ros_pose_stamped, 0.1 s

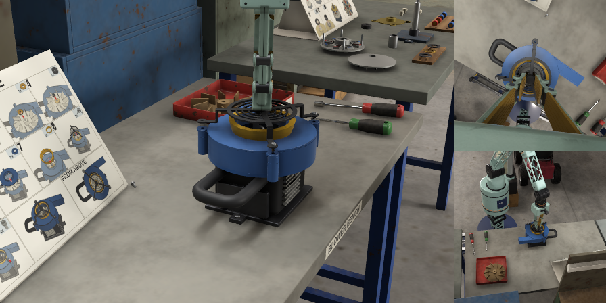R 723 -42 212, 0 0 -100, -8 -100 0, 26. Base. Camera 817 1106 603, -3 -92 -40, -100 3 0
pose: {position: {x: 0.7233, y: -0.0415, z: 0.2123}, orientation: {x: -0.999, y: 0.038, z: -0.001, w: 0.001}}
gripper: {position: 0.0259}
base: {forward: 0.0000, left: 0.0000, turn_left: 0.000}

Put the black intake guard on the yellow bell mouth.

pose: {position: {x: 0.7233, y: -0.0415, z: 0.2103}, orientation: {x: -0.999, y: 0.038, z: -0.001, w: 0.001}}
gripper: {position: 0.0164}
base: {forward: 0.0000, left: 0.0001, turn_left: 0.000}
